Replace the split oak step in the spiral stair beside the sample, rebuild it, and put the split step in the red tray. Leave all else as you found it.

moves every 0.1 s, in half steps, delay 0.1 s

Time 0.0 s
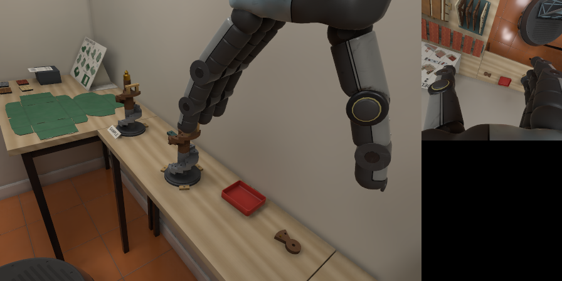C529 R522526313500600500417500555152t500408676i530590678m500590678r470590678e467388389

hold
Ri500503499r500503499
Ri500513494r500513494
Ri500520490r500520490
Ri500528482r500528482
Ri500522485r500522485
Ri500515489r500515489
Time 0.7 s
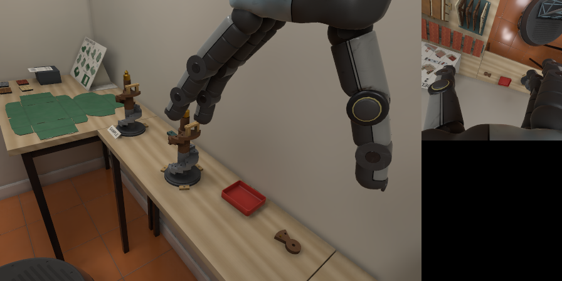C529 R522526313500600500417500555152t500407676i530613666m500590678r470613666e467388389

Ri500507494r500507494
hold
Ri500501499r500501499
Ri500505496r500505496
R500498500i500505496r500505496
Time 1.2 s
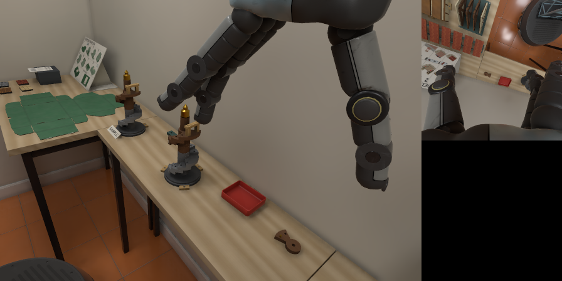C529 R522526313500600500417500555152t500407676i530621661m500590678r470621661e467388389

Ri500503497r500503497
Re496504502
hold
Ri500503497r500503497e495506503
hold
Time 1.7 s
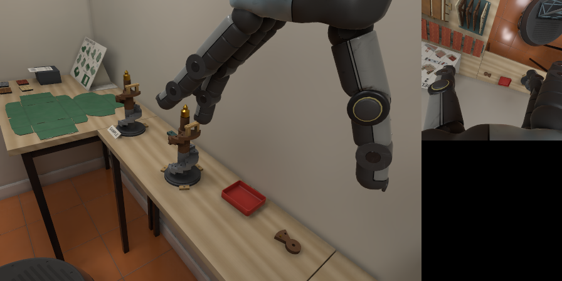C529 R522526313500600499417500555152t500407676i530622659m500590678r470622659e467389389

Re495508503
Re493510504
Re493512504
Re491510505
Re491512505
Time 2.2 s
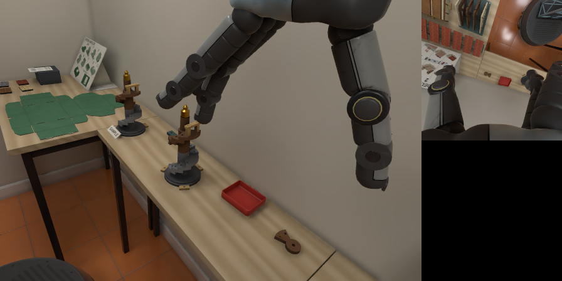C529 R522526313500600500417500555152t500407676i530623659m500590678r470623659e465391390

Re491512505
Re490514503
R498500501e489516504
Re489516504
Re489516504
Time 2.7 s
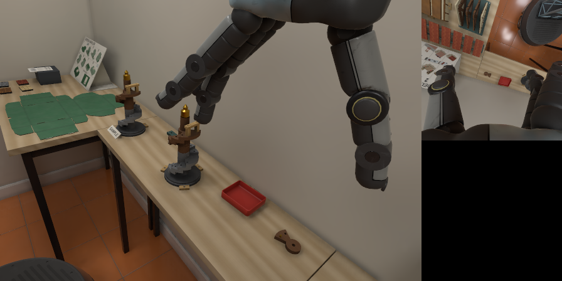C529 R522526313500600500417500555152t500407676i530623659m500590678r470623659e463395391

Re489520506
R500500500e489520504
Re487520505
Re487522505
Re487522505
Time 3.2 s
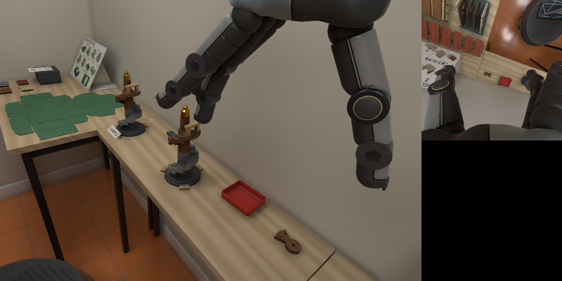C529 R522526313500600499417501555152t500407676i530623659m500590678r470623659e460399392

Re486522503
Re486522503
R497500499e486524503
Re486524503
Re486524503
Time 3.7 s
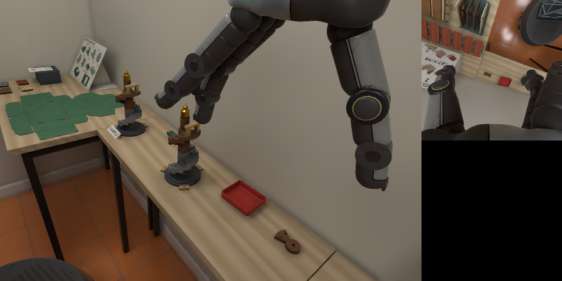C529 R522526313500600499417501555152t500407676i530623659m500590678r470623659e456405393

Re488524502
Re488524502
Re488524502
Re488524502
Re487524500
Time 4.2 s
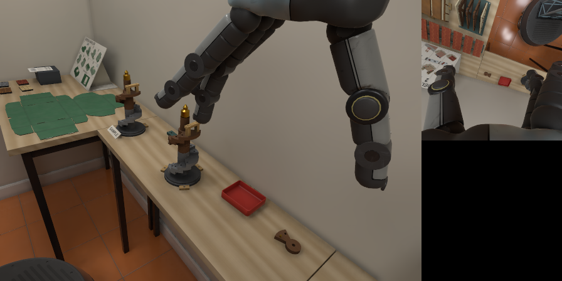C529 R522526313500600500416501555152t500407676i530623659m500590678r470623659e452412394

Re487526500
Re487528500
Re487528500
Re487528500
Re488528500
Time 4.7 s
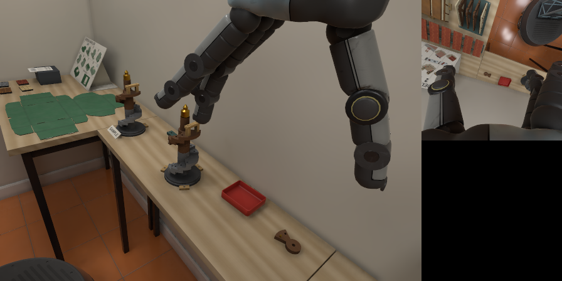C529 R522526313500600500416500555152t500407676i530623659m500590678r470623659e449419394

Re488528500
R497500499e488528500
Re488530500
Re487530498
Re489530497
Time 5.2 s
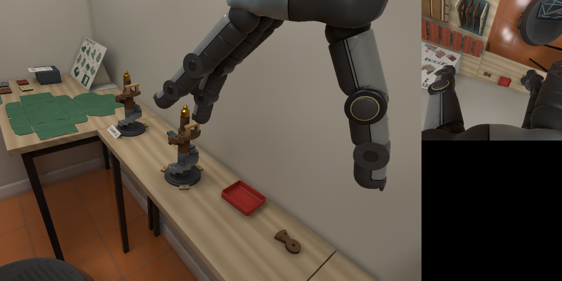C529 R522526313500600500417501555152t500407676i530623659m500590678r470623659e445426395

Re489530497
R500502500e489532497
Re489534497
Re489534497
Re491532496
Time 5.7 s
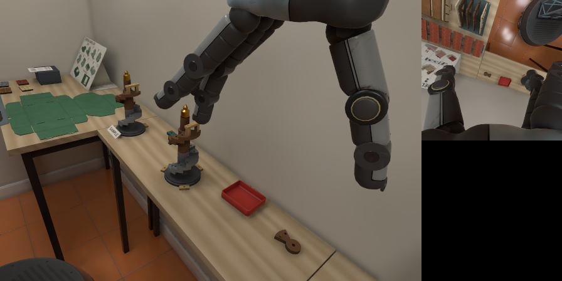C529 R522526313500600500416501555152t500407676i530623659m500590678r470623659e442435394

Re492528498
Re494524497
R500502500e494524497
Re494522497
Re495520498
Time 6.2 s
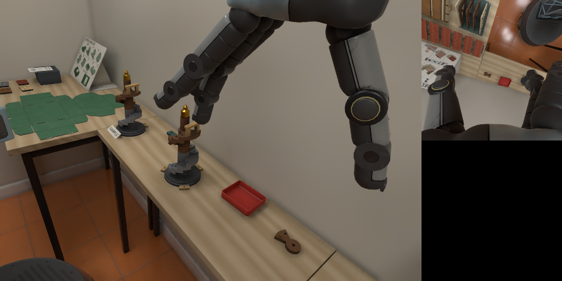C529 R522526313500600500416500555152t500407676i530623659m500590678r470623659e440442393

Re496518497
Re496518497
Re496516497
Re496514497
hold
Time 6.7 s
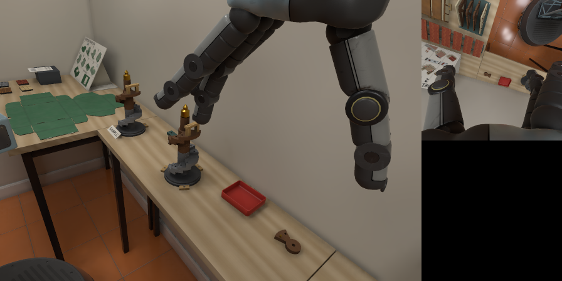C529 R522526313500600500416500555152t500407676i530623659m500590678r470623659e438447393

Re497510499
hold
R498502501
hold
hold
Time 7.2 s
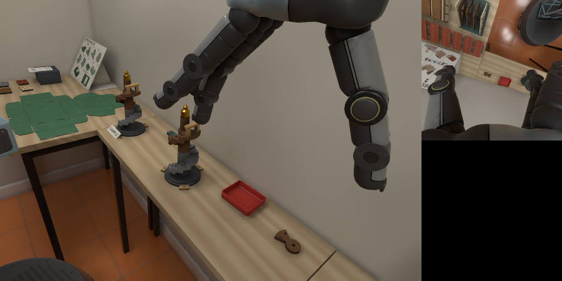C529 R522526313500600500416500555152t500407676i530623659m500590678r470623659e438449392

hold
R496500514500494500500t500503500i500502498m500497500r500502498
R491500530500486500500t500507500m500493500
R486502549500476500500t500510500m500490500
R482506562500468500500t500511500m500490500
R479512571500464500500t500510499m500490499
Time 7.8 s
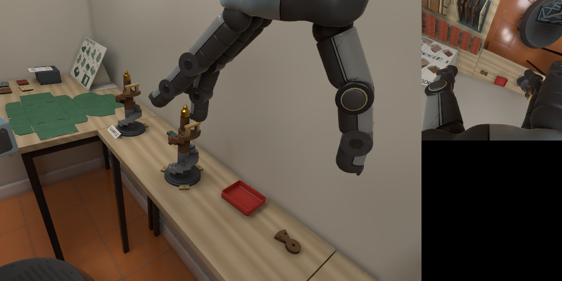C529 R520526319500600500411500546146t500414676i530622660m500583679r470622660e434446395

R480512572500464500500t500508499m500490499
R479512571500464500500t500507500m500489500
R481514570501464502500t500506500m500489500
R479514571501466502500t500507500m500489500
R481514570500466500500t500507500m500489500
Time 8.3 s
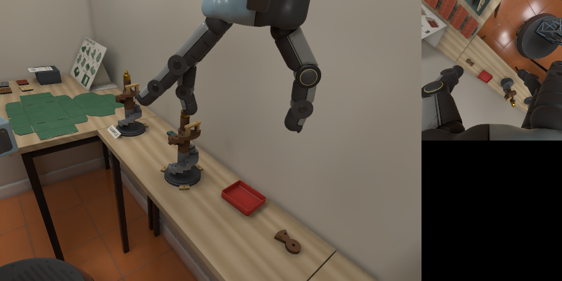C529 R515530338501600500401501514117t500426676i530622660m500567678r470622660e421438402

R479514571500464500500t500508500m500489500
R481514570501464502500t500508499m500488500
R481516570501464502500t500509500m500488500
R481514570500464500500t500509500m500488500
R479514571500466500500t500509500m500488500
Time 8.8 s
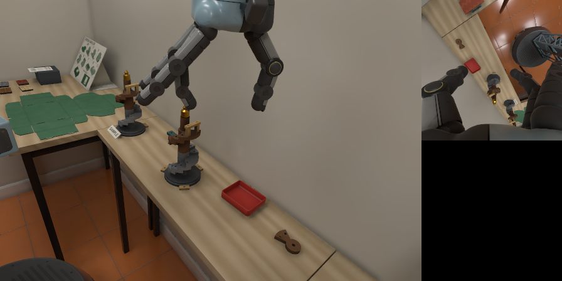C529 R510534357500600500402500480090t500437676i530622660m500550678r470622660e410433406

R479514571500466500500t500509500m500488500
R481516570501464502500t500509500m500488500
R481514570501464502500t500509500m500489500
R481514570500466500500t500510500m500495500
R479516571500466500500t500511500m500496500
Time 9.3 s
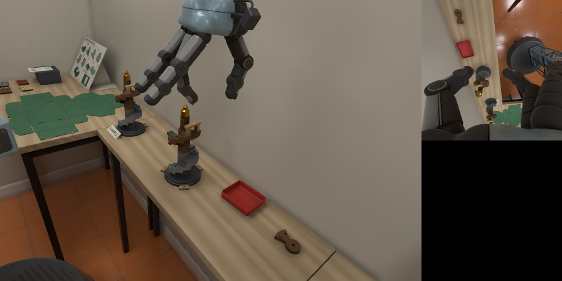C529 R505538376500600500414500449061t500449676i530622660m500533678r470622660e401429407

R478516569500464500500t500512500
R481516570500464500500t500512500
R481514570500464500500t500512500
R481514570503464501500t500507498i500502498m500488497r500502498
R481516570503466501500t500501500i500503497m500499500r500503497
